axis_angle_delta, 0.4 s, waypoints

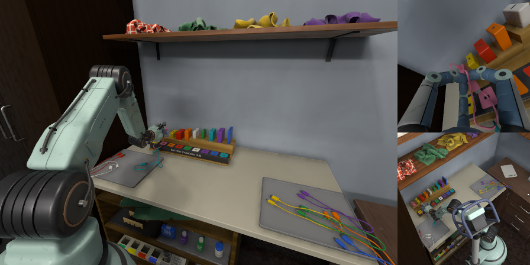R 713 219 124, 97 7 -22, -19 -29 -94, 2, tips 0 -1 133, 13 7 133, -11 6 132. Base. Camera -144 -360 551, 85 35 -40, 38 -93 0

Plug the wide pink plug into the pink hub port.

position: 0.0 0.0 -1.8; rotation: 0.05 0.80 -0.60 2.0; gripper: 0.0; thumb: 0.0 0.4 -0.4; index: -0.6 -0.3 -0.4; middle: 0.4 -0.2 -0.2
base: 0.0 0.0 0.0
